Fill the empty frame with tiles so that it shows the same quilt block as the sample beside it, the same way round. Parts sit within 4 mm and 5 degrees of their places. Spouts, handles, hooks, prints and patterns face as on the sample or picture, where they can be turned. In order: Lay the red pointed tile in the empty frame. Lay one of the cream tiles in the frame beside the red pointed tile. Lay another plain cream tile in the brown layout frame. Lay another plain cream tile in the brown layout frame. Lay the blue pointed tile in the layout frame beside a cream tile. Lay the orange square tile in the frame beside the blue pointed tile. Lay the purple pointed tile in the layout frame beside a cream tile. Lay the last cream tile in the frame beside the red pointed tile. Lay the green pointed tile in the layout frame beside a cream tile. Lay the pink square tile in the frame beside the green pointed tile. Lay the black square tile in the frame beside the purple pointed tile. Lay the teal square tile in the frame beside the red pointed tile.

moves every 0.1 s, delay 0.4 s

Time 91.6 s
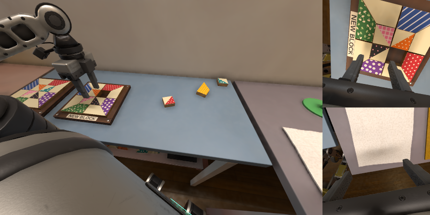C548 R625535249500600500599500489110e617512185 L431568326499600491515509599053e381529281 E532548

B500500523
R500500501 L499500500 B500500532
B500500541
B500500549
R499500501 B500500556
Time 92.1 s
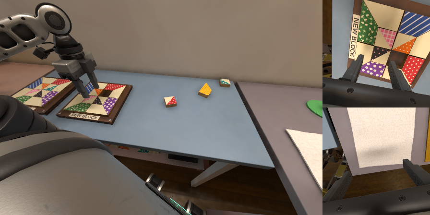C548 R625535249500600500599500489110e617512184 L431568326499600491515509598053e382529282 E532548

L499500499 B500500562
B500500568
B500500573
B500500577
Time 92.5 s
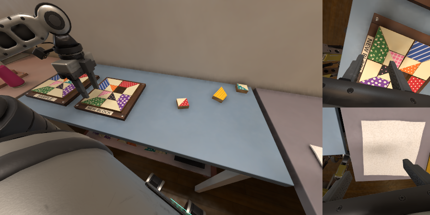C548 R625535249500600500599500489110e616512182 L431568326499600491515509599053e383529283 E532548

B500500579
B500500580
B500500581
B500500581
